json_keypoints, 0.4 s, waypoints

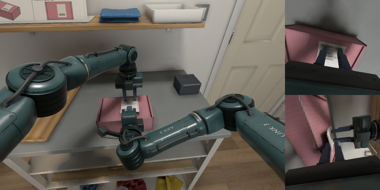R 501 -14 920, 97 -3 -22, 22 1 98, 13. L 593 -21 910, 0 0 -100, -3 -100 0, 30. Base. Head -8 38. Camera 113 -12 1301, 78 -11 -61, -14 -99 0
{"right": {"points": [384.1, -10.0, 946.1, 497.4, -14.3, 903.6, 504.7, -14.1, 935.8]}, "left": {"points": [593.0, -21.3, 1029.7, 592.5, -46.6, 909.7, 594.2, 3.8, 909.7]}, "base": [0.0, 0.0, 0.000], "head": [-0.139, 0.663]}

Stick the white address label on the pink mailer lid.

{"right": {"points": [358.1, -9.7, 951.9, 471.5, -14.1, 909.4, 478.7, -13.9, 941.6]}, "left": {"points": [593.7, -21.2, 1022.7, 592.5, -46.6, 902.7, 594.3, 3.8, 902.6]}, "base": [0.5, 0.1, 0.000]}
